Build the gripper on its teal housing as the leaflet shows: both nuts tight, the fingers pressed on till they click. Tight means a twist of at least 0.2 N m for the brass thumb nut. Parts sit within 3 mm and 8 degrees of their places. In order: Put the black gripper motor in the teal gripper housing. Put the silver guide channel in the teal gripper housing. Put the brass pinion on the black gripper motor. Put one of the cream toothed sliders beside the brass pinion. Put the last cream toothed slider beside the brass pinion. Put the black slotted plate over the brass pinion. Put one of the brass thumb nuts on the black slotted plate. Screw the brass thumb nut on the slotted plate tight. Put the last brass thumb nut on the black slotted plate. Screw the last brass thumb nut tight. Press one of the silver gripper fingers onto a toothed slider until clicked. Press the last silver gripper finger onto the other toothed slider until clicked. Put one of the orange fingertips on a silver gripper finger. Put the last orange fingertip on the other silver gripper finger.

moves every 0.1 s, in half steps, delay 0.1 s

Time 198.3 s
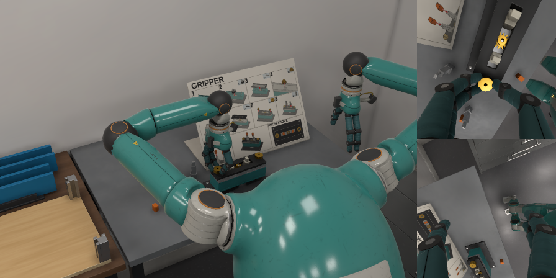C535 R605719569500600499520499402126t500425646i512574647m488574647e673680547 L508741555500600500570500429015t500517645i512485646m488485646e444689518

L500498500498542500500i500519492
L500498500500542500500
L500498500500542498500
L500498500500540500500
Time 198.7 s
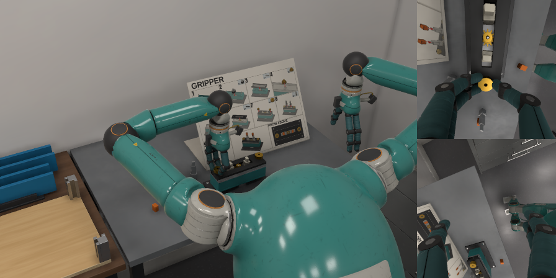C535 R605719569500600499520499402126t500425646i512574647m488574647e673680547 L508741555500600500544500410015t500517645i512485645m488485646e444691519

L500498500500540500500
L500498500500540500500e500498500
L500498500500530500500
L500498502500520500500
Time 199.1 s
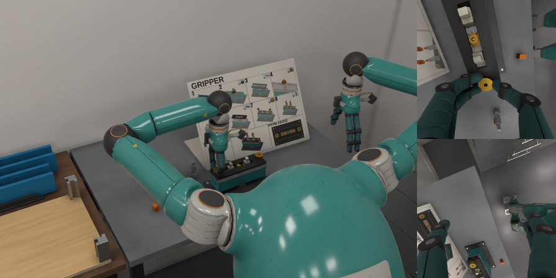C535 R605719569500600500520500402126t500425646i512574647m488574647e673680547 L508741555500600500516500401015t500517645i512486645m488485646e443691519

L500498502500516500500
L500498500500514500500
L500498500500514500500
L500498502500516500500
